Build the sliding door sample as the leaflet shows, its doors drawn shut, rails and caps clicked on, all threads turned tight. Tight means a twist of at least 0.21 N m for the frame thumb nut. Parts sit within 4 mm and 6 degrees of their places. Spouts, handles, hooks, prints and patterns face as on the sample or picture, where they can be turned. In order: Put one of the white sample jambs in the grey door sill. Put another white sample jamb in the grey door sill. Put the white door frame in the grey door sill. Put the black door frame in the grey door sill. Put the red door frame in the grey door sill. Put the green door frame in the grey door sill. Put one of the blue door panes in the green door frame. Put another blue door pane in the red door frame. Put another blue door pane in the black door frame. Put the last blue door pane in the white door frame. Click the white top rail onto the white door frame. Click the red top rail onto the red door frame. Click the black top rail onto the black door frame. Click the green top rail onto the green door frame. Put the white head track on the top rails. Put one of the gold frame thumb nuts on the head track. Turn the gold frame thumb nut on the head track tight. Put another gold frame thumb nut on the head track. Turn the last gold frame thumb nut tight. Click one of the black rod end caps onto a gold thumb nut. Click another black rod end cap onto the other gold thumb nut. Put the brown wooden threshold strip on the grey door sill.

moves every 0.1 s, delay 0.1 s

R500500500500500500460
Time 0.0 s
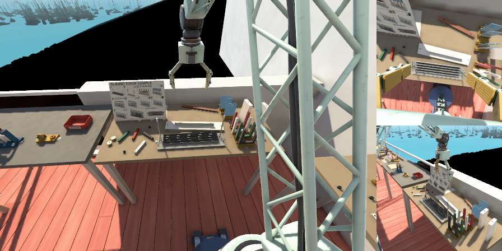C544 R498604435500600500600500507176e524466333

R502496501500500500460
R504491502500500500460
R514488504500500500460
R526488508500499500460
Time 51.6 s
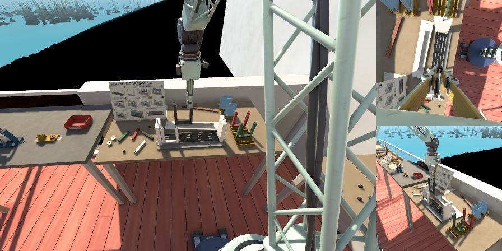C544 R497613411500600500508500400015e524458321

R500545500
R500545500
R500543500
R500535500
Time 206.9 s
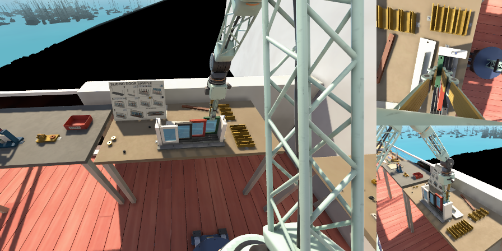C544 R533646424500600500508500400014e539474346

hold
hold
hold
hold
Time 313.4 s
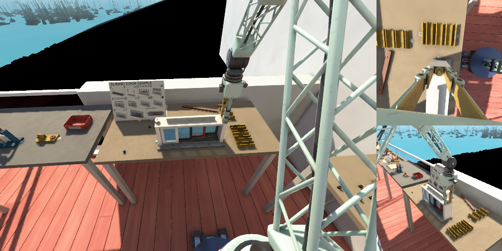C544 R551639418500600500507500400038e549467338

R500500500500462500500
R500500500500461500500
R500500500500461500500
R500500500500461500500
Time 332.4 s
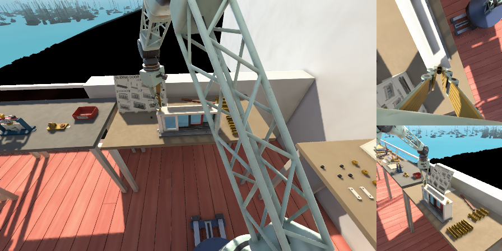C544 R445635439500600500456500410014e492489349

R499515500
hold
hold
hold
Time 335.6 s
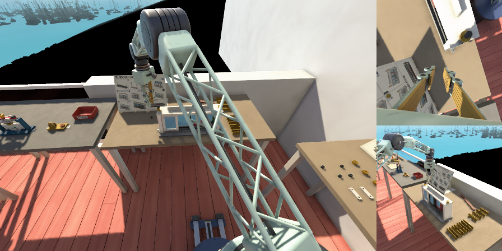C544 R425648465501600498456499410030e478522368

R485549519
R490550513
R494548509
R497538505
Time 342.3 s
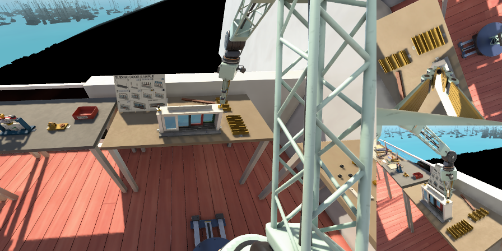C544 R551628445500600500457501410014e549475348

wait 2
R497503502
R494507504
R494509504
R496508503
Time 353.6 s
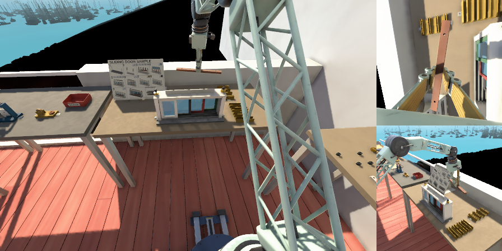C544 R512596494503597524486524404025e528491363

R493489448498497500500
R493492447498497500500
R494494447498496500500
R493497448498496500500
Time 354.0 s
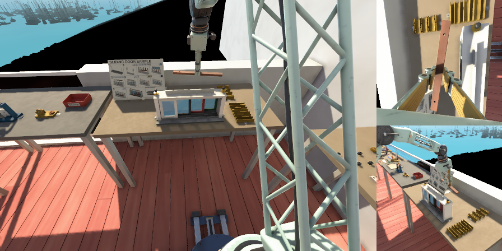C544 R509592471501597526491526404025e528472342

R492500447497497500500
R492503447498497500500
R493505448498496500500
R492509449498496500500
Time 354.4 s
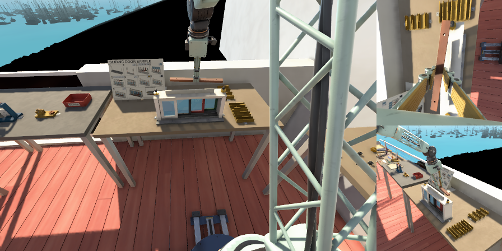C544 R506592447500596527496527404025e529459324

R491515450498496500500
R492522453498496500500
R492529459499497500500
R492538467499497500500
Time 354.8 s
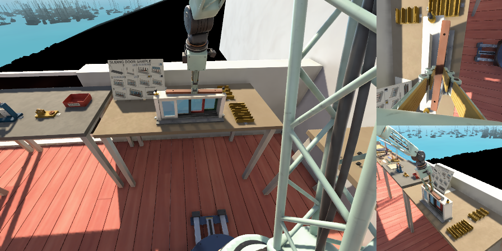C544 R503600425499596528502528404025e529451310

R493546478498497500500
R494551489498497500500
R495552500
R496551507500499500500
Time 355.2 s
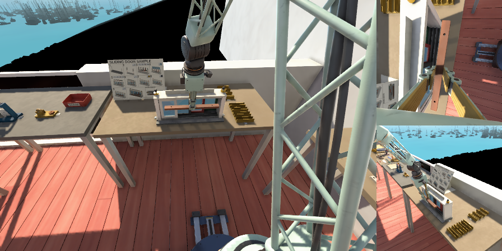C544 R500621417499596527506527404025e526454313

R497548512
R498541513
R499531512
R500521509
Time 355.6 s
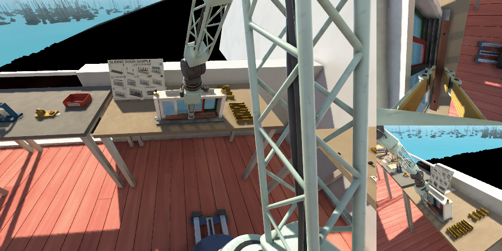C544 R498641422499597526507526404025e521464330

R500511505
R500505502
hold
R500500501
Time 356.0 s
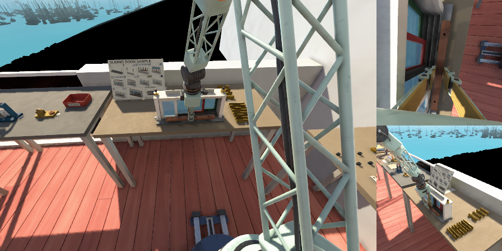C544 R498646424498596527507527404025e519468336

hold
hold
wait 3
R499504502
R499508505
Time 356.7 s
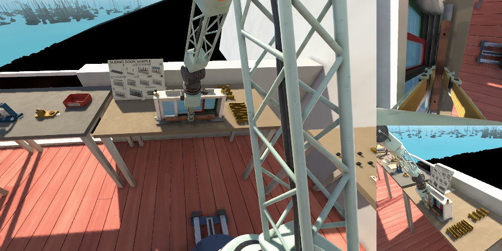C544 R498646424498596527507527404025e519468336

R500509505
R500507503
R500506501
R500506501501500500500
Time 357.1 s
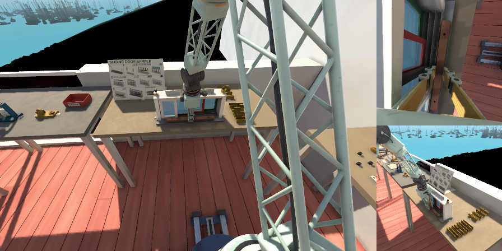C544 R498649426498596527507527404025e519471339

hold
hold
hold
hold
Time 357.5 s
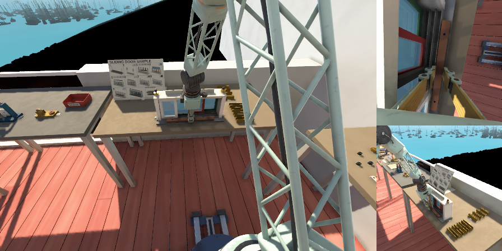C544 R498651426498596528507528404025e518471340

hold
R500500500500500500510
hold
hold
R500501500
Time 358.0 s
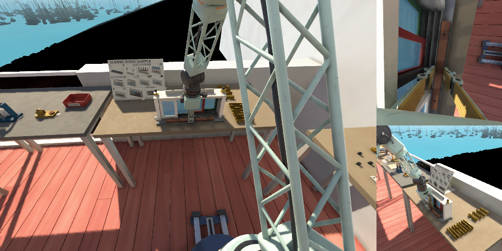C544 R498651426498596528507528404036e518471340

hold
hold
R500494497
R500488494
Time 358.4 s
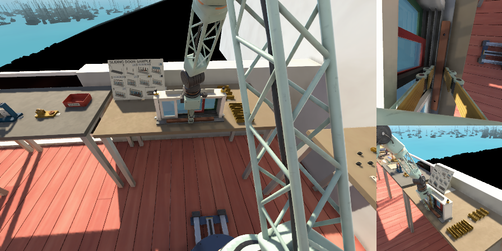C544 R498651426498596527507527404036e518472340

R501480491
R501474488
R501464483
R501457480
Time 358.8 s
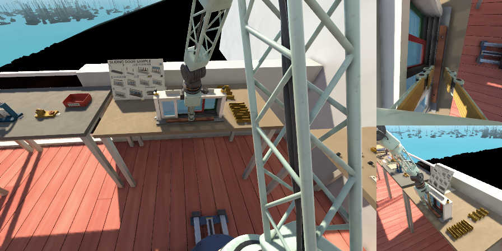C544 R499641421498596528507528404036e520466332

R502459480
R501466484
R501477490
R501486494
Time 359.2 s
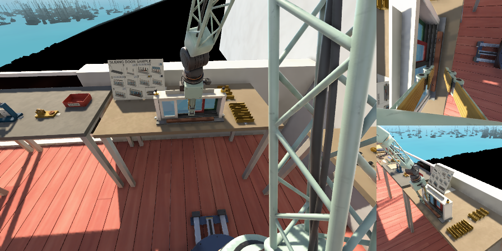C544 R499624414498596529507529404036e524455316

R500494498
R500498499
hold
hold
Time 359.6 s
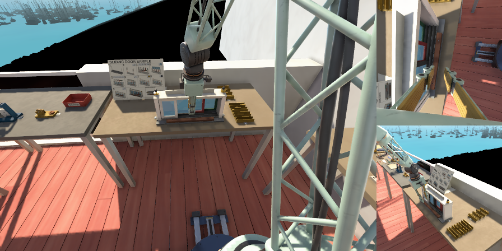C544 R499621412498596528507528404036e525453312

hold
hold
hold
hold
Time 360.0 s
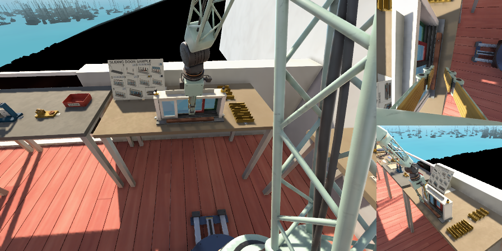C544 R499621412498596527507528404036e525454313

hold
hold
hold
hold
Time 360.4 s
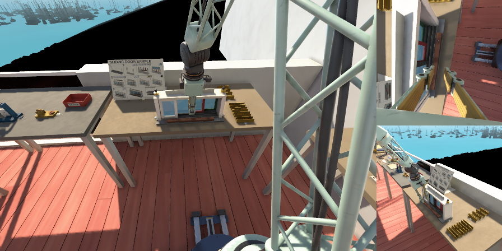C544 R499621412498596527507528404036e525454313

done
